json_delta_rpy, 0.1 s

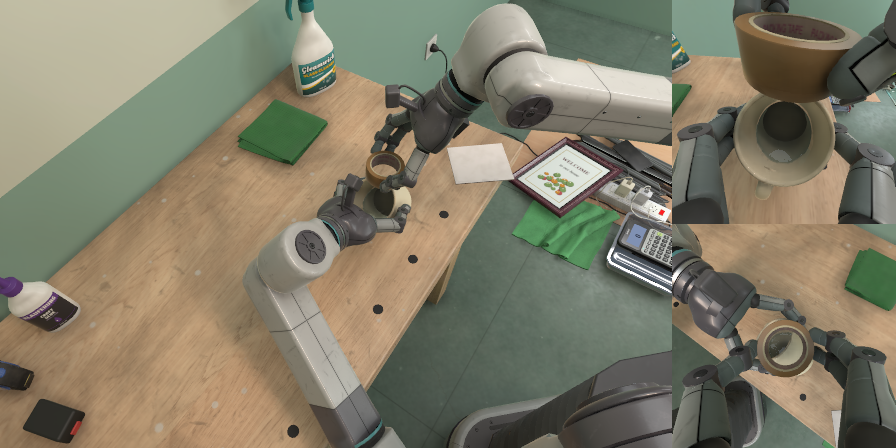R 510 350 207, 8 54 -84, 99 -14 0, 52, tips 0 -34 145, 12 34 146, -12 36 146. L 510 356 125, 62 -62 -47, -71 -71 0, 69, tips 0 45 145, 12 -40 147, -12 -43 147. Camera 94 457 726, 54 -2 -84, -16 -99 -7

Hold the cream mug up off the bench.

{"right": {"grip": 0.30}, "left": {"grip": 0.43}}
